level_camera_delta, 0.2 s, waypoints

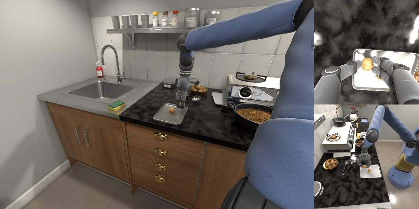R 150 370 769, -3 100 0, -37 -1 -93, 26, tips 0 -25 177, 15 23 178, -15 25 178. Base. Head -43 26. Camera 421, 0 44 90, 100 0 0

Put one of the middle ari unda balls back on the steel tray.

R502510494500500500486t500508498i500494498m500492498 B500500500 E501501
